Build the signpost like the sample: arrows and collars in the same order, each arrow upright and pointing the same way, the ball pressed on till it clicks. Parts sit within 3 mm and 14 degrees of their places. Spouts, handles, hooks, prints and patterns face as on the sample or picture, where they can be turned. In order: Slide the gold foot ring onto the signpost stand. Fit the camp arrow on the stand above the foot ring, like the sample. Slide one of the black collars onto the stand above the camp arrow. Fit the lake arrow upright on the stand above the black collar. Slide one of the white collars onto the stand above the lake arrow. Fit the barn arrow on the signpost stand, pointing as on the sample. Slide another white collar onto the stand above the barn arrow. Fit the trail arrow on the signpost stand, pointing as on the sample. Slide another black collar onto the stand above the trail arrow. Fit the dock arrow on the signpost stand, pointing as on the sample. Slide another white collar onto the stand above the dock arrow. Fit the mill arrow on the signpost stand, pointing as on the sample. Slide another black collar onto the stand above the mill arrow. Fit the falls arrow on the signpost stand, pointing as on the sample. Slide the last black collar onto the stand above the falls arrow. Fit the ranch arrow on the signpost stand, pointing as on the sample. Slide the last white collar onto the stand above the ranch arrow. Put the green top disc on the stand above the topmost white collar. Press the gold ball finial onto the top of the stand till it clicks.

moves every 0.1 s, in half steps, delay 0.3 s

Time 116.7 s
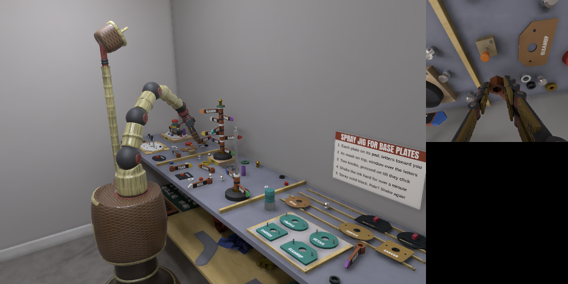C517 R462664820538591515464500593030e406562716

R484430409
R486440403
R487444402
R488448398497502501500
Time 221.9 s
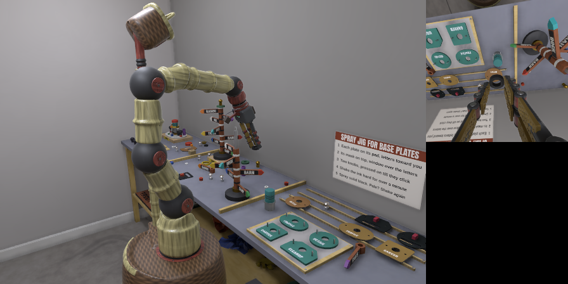C517 R540608592533593519450500586031e451532501

R459452596502464501500
R460454594502464501500
R463456593502464501500
R466462582502468501500
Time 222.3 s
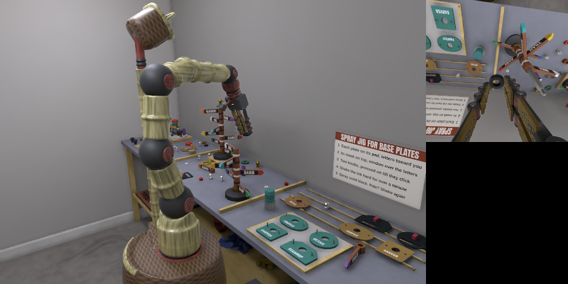C517 R532597612527593526430501572031e458531508

R473472565502474501500
R481488540502484501500
R490500520502492501500
R494504505502496501500
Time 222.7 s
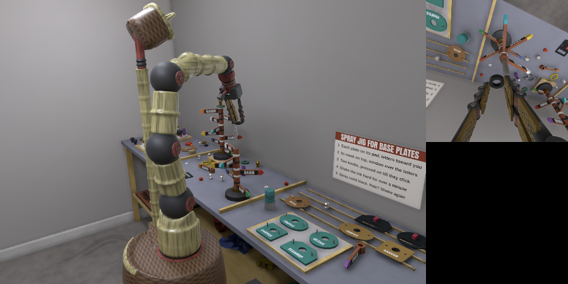C517 R525589630520593531416501553031e463530517

hold
hold
hold
hold
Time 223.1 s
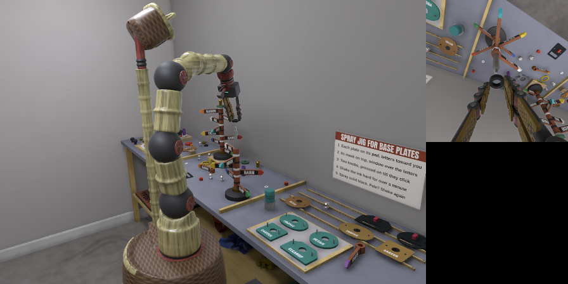C517 R523590635518593533413500548031e464530518

hold
hold
R498496493
hold
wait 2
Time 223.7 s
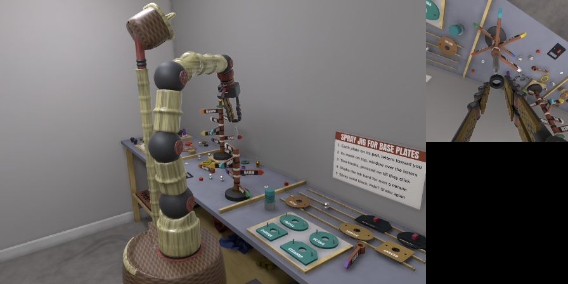C517 R523590635518593533413500548031e464530519

R499510497
R499522497
R499530497
R499530497
